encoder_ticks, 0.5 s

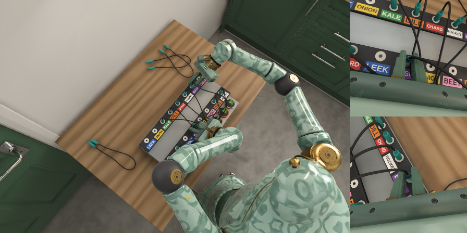R joints 96 34 -75 64 -88 87 -85, 654 -135 103, 5 70 -71, 100 -8 -1, 12. L joints 129 2 -110 115 -145 107 95, 495 -4 103, 68 16 -72, 24 -97 1, 12. Torso joints 223. Base. Camera 364 261 1030, 22 -24 -95, -63 -78 5
3140,2433,1197,2775,1046,3038,1079,12,3511,2067,797,3351,400,3261,3126,12,223,0,0,2048

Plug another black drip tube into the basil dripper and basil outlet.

3150,2446,1196,2773,1050,3056,1066,30,3528,2057,808,3363,411,3281,3127,30,224,0,0,2048
